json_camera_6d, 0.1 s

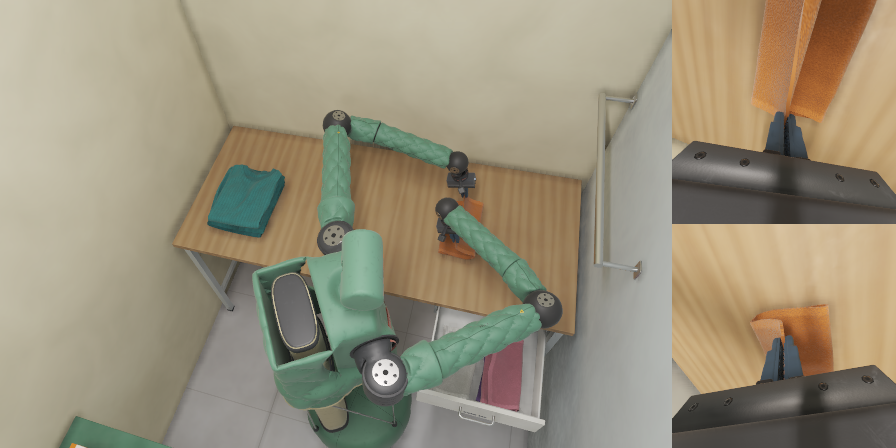R 486 62 2020, 34 57 75, -90 -5 43, 4. L 551 -127 2131, 34 56 76, -90 -5 44, 4. Base. Camera 2698, -10 -53 -84
{"right": {"position": [0.486, 0.062, 2.020], "rotation": [-0.281, 0.822, -0.495, -0.899, -0.045, 0.435], "gripper": 0.004}, "left": {"position": [0.551, -0.127, 2.131], "rotation": [-0.283, 0.826, -0.488, -0.898, -0.048, 0.438], "gripper": 0.004}, "base": [0.000, 0.000, 0.000]}

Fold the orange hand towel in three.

{"right": {"position": [0.469, 0.074, 2.048], "rotation": [-0.281, 0.823, -0.494, -0.885, -0.024, 0.465], "gripper": 0.000}, "left": {"position": [0.534, -0.115, 2.162], "rotation": [-0.283, 0.824, -0.491, -0.885, -0.027, 0.466], "gripper": 0.006}, "base": [0.000, 0.000, 0.000]}
